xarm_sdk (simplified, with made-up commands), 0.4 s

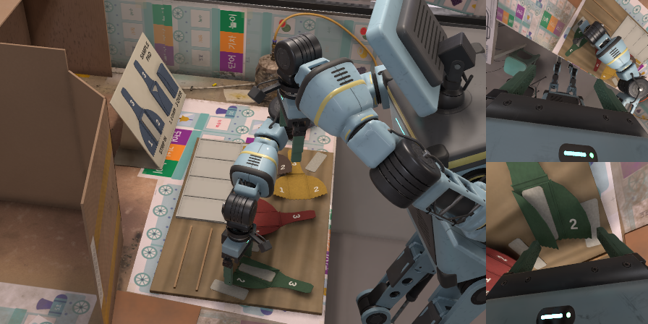R 517 -31 815, 1 2 -100, 57 82 2, 106. L 433 68 1326, 0 0 -100, 0 -100 0, 110. Base. Camera 735 1190 2251, -13 -75 -65, -99 16 3
right.set_servo_cartesian([517.4, -31.3, 814.6, 178.6, -0.4, 145.0])
right.set_gripper_position(818)
left.set_servo_cartesian([432.8, 68.5, 1325.8, 180.0, -0.1, 0.1])
left.set_gripper_position(850)
base.move(0.0, 0.0, 0.0)

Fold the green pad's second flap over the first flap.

right.set_servo_cartesian([518.9, -27.9, 791.4, 178.8, -0.3, 145.2])
left.set_servo_cartesian([433.0, 68.6, 1325.5, 180.0, 0.0, 0.2])
base.move(-0.1, 0.0, 0.0)
